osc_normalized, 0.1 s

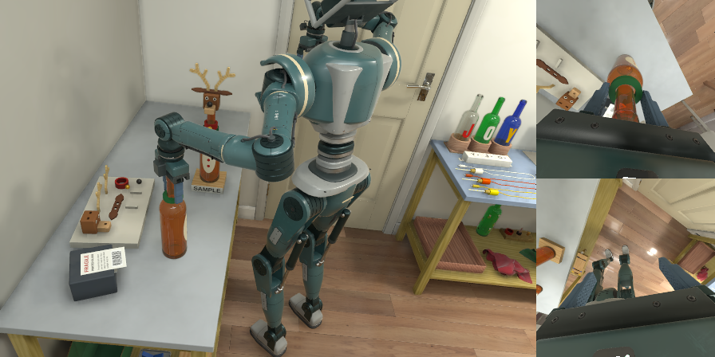R 325 -200 408, 0 0 -100, 0 -100 0, 110. L 111 530 234, -1 0 -100, -100 6 1, 55. Base. Camera -658 946 926, 57 -58 -58, -65 -75 11

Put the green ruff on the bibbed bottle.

[0.000, 0.000, 0.000, 0.000, 0.000, 0.000, -1.00, -0.003, -0.001, -0.003, 0.000, 0.000, 0.000, 0.08, 0.000, 0.000, 0.000]
